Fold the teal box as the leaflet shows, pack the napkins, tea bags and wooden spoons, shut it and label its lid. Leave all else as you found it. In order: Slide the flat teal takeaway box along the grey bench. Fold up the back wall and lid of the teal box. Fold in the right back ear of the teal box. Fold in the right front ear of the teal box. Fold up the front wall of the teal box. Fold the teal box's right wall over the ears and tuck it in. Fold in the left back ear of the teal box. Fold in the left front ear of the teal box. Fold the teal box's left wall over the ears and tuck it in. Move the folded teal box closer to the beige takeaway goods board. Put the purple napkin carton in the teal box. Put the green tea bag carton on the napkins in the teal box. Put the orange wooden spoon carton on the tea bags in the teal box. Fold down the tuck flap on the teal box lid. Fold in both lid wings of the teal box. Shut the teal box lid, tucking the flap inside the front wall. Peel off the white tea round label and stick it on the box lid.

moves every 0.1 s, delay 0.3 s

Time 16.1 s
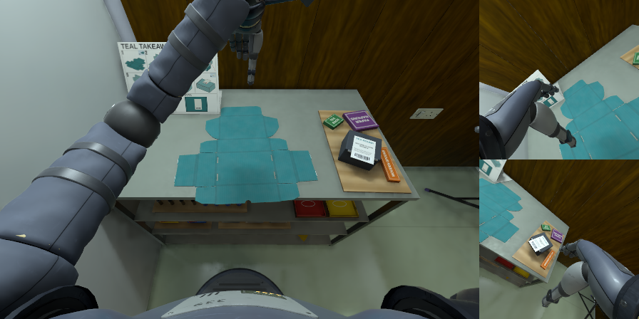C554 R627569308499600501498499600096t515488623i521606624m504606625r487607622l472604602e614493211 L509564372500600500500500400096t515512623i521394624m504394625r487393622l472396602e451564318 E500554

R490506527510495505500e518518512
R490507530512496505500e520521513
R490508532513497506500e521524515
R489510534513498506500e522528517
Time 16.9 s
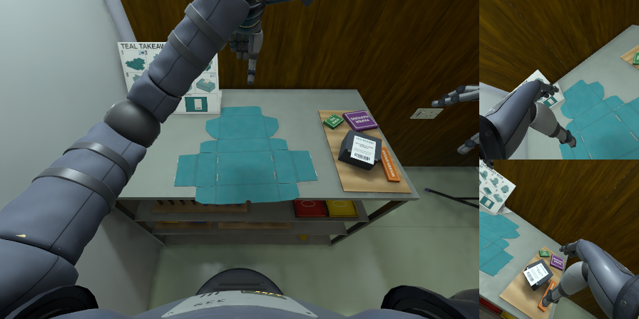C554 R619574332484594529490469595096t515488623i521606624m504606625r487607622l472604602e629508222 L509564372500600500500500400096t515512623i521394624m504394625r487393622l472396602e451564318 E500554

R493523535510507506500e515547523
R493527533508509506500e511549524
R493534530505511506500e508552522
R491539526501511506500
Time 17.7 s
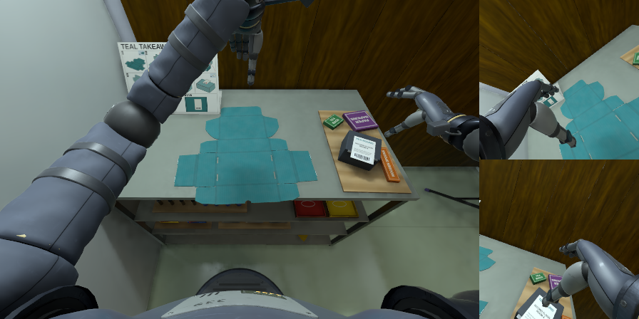C554 R612595362476579556515446583096t515488623i521606624m504606625r487607622l472604602e641548242 L509564372500600500500500400096t515512623i521394624m504394625r487393622l472396602e451564318 E500554

R473552507487506501500e480553519
R472545507487504498500e476549519
R472534508488502495500e472545520
R473523511489500493500e469541521
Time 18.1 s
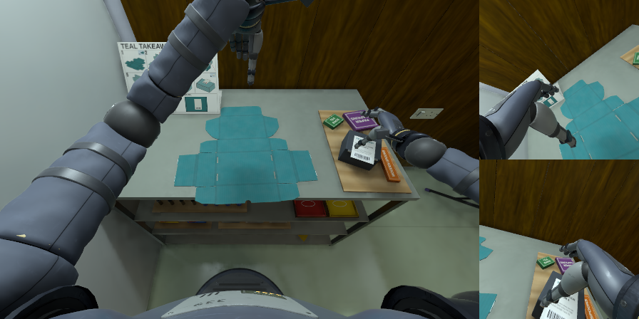C554 R604619368480585549531458585096t515488623i521606624m504606625r487607622l472604602e636572251 L509564372500600500500500400096t515512623i521394624m504394625r487393622l472396602e451564318 E500554

R474514513489499492500e467536523
R475506513490497492500e466531524
R476501512490496493500e466526524
R477499510490495494500e466522523
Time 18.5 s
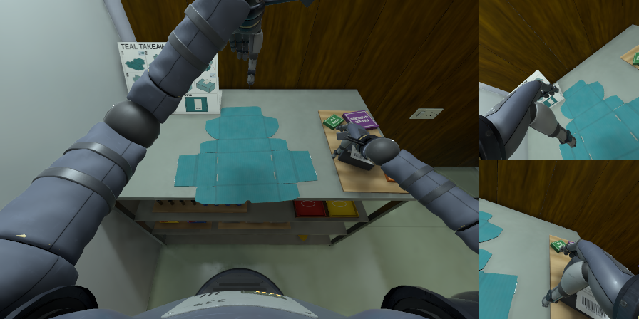C554 R592636372486594533532473591096t515488623i521606624m504606625r487607622l472604602e624593260 L509564372500600500500500400096t515512623i521394624m504394625r487393622l472396602e451564318 E500554

R477497509491494495500e466517522
R476497506491493496500e467513520
R476497503491492496500e469511518
R476497501491492497500e472508517
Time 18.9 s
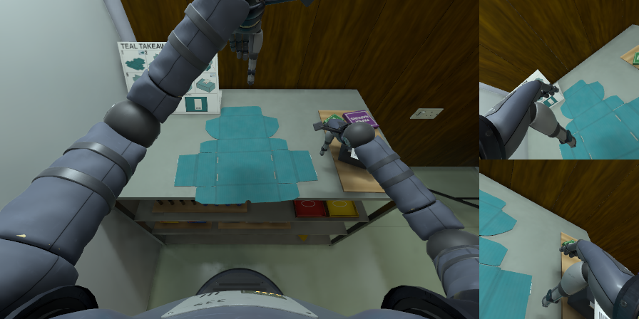C554 R581637376495598517525485596096t515488623i521606624m504606625r487607622l472604602e609604271 L509564372500600500500500400096t515512623i521394624m504394625r487393622l472396602e451564318 E500554

R478497500492492499500e474506514
R480496500494492500500e477504512
R482498498494493500500e481503510
R486498498495495499500e485502508
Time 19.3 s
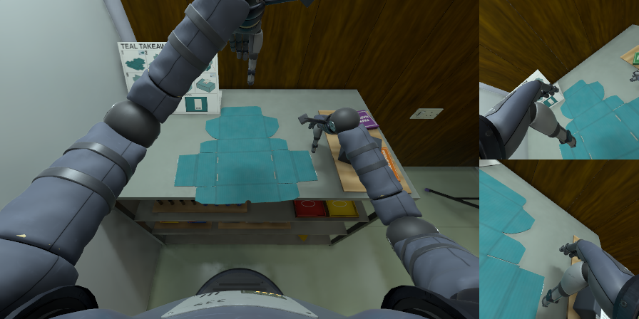C554 R571636377499600502513498599096t515488623i521606624m504606625r487607622l472604602e595609279 L509564372500600500500500400096t515512623i521394624m504394625r487393622l472396602e451564318 E500554

R490498499497496500500e489501506
R493499499498497500500e493501503
R497499499
hold
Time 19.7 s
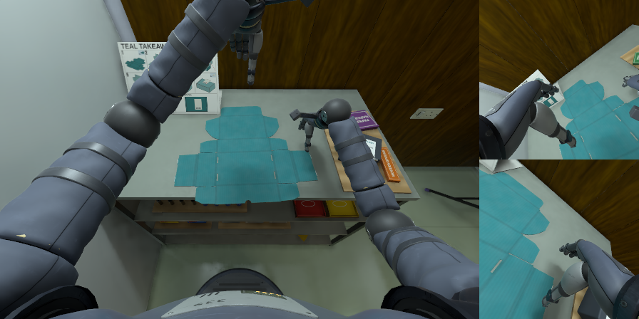C554 R563635377500600493503507600096t515488623i521606624m504606625r487607622l472604602e587611284 L509564372500600500500500400096t515512623i521394624m504394625r487393622l472396602e451564318 E500554

hold
hold
L499501500
L497505502
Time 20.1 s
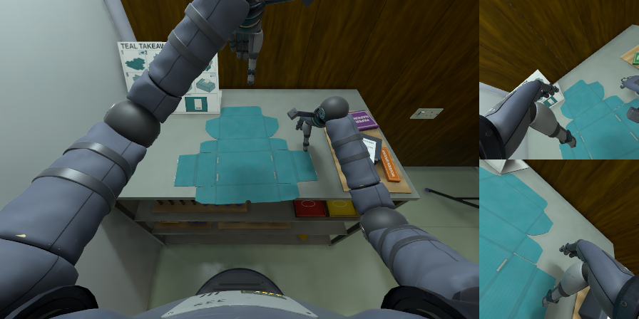C554 R561635376500600491500509600096t515488623i521606624m504606625r487607622l472604602e585611284 L509564372500600500500500400096t515512623i521394624m504394625r487393622l472396602e451564318 E500554

L494512504499501498500e497514497
L489522507498502497500e494523495
L482531509497503497500e489530492
L476539510497503496500e487537488
L471546510497502496500e485541484
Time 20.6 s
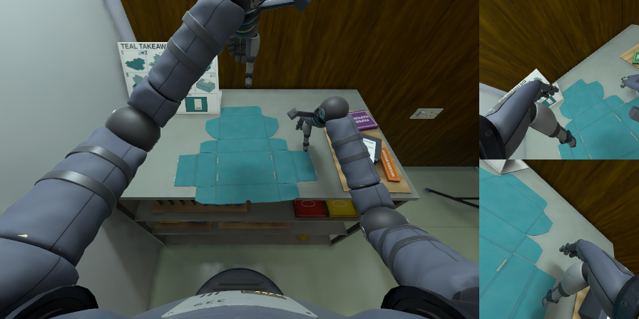C554 R561635376500600491500509600096t515488623i521606624m504606625r487607622l472604602e585611284 L507567374502600499499499400096t515512623i521394624m504394625r487393622l472396602e451567318 E500554

L465552508498501497500e483545479
L459557505499500498500e483547474
L455560502499499499500e482546469
L452560498499499501500e482542466
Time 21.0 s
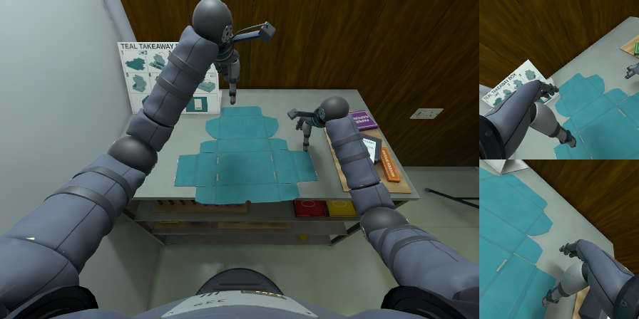C554 R561635376500600491500509600096t515488623i521606624m504606625r487607622l472604602e585611284 L496586378507600494495495400096t515512623i521394624m504394625r487393622l472396602e445582313 E500554

L451557493499498502500e483538465
L452553489499498503500e484533465
L455547487499498505500e486526467
L462538487500499505500e489520471
